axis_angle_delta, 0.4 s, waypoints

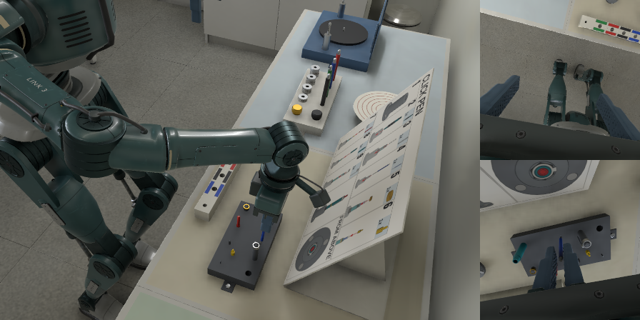R 583 -170 96, -5 -4 -100, 0 -100 4, 11. L 305 178 337, 0 0 -100, 0 -100 0, 110. Base. Camera 696 -703 803, -22 67 -70, 94 35 4

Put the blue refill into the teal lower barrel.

right position: 0.0 0.0 0.2; gripper: 0.0
